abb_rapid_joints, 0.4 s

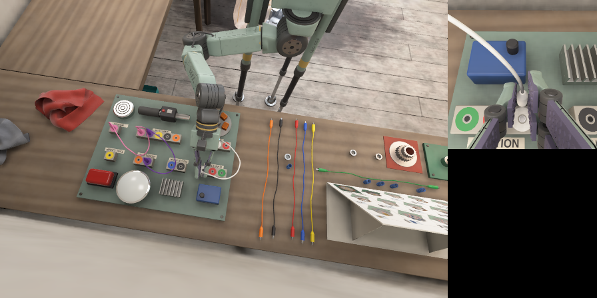R joints 88 78 -68 115 -111 74 24, 755 -258 72, 70 -2 -72, -3 -100 0, 11. Torso joints 567. Base. Camera 932 -192 772, -35 -1 -94, -12 99 4
MoveAbsJ [88.2,77.6,-68.3,115.1,-111.0,74.4,24.3], vmax, fine, tool0;
g_MoveTo 11.2;
Set_torso [566.5];
Set_base [0.0,0.0,0.0];

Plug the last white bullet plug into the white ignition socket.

MoveAbsJ [91.2,75.8,-66.8,119.0,-111.2,74.5,24.3], vmax, fine, tool0;
g_MoveTo 5.4;
Set_base [0.1,-0.1,0.0];
